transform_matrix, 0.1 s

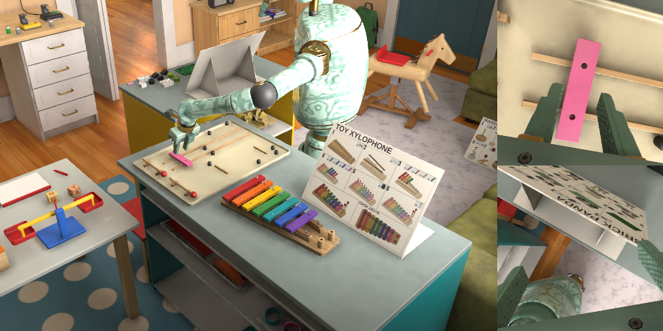R 327 -363 382, 41 -2 -91, -2 -100 1, 110. L 594 414 67, 26 -23 -94, -67 -74 0, 36. Base. Camera 196 2119 1127, 6 -83 -55, -100 -8 0
right matrix: 0.912 -0.022 0.409 0.327 -0.016 -1.000 -0.018 -0.363 0.409 0.010 -0.912 0.382; gripper: 0.110
left matrix: 0.697 -0.669 0.259 0.594 -0.627 -0.744 -0.232 0.414 0.347 -0.001 -0.938 0.067; gripper: 0.036
base: 0.000 0.000 0.000

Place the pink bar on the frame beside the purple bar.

right matrix: 0.910 -0.022 0.415 0.327 -0.016 -1.000 -0.019 -0.363 0.415 0.011 -0.910 0.384
left matrix: 0.696 -0.672 0.254 0.595 -0.630 -0.741 -0.234 0.414 0.345 0.003 -0.939 0.050
